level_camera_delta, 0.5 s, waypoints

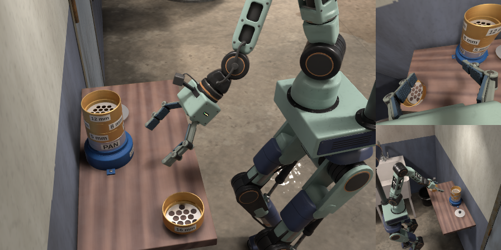R -80 753 771, -68 68 -26, -36 0 93, 130. Camera 1748, 0 67 75, 100 0 0

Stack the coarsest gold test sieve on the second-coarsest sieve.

R577579380499482501500
